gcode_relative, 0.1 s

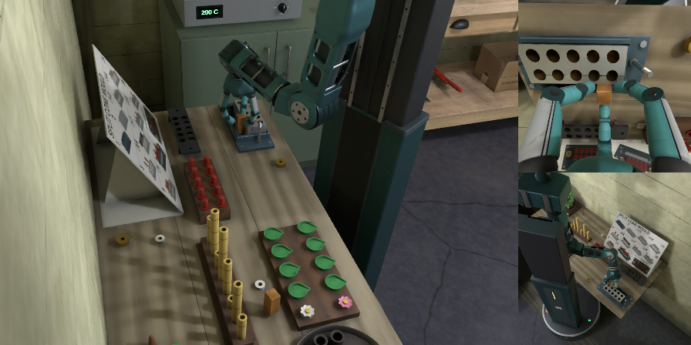R 16 -347 889, -2 1 -100, 84 54 -1, 34, tips 0 -26 152, 22 13 153, -22 13 152. Base. Camera 910 544 1741, -57 -51 -64, -70 71 6

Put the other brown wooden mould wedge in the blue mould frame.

G91 G1 X0.3 Y-0.4 Z4.9 A0.0 B0.0 C0.0 S36.4
M100 (thumb) 0.0 -1.7 -0.5
M100 (index) 2.0 1.6 -0.5
M100 (middle) -2.0 1.0 0.0
